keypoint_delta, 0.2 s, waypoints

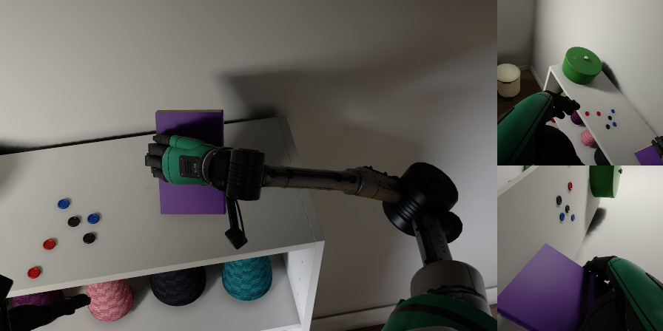R -80 989 795, 8 65 75, -100 8 3, 96, tips 16 -13 122, 22 111 121, 4 110 125, -12 110 120, -28 103 103. L -243 817 442, 34 57 75, 94 -29 -21, 96, tips 15 12 123, 21 -106 124, 4 -106 125, -13 -107 122, -28 -104 102. Camera 1104, 1 78 62, 100 -1 0

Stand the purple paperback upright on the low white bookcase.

R516525494505445529515441544t495514502i499490503m501484502r500494502l500501499 L500500500
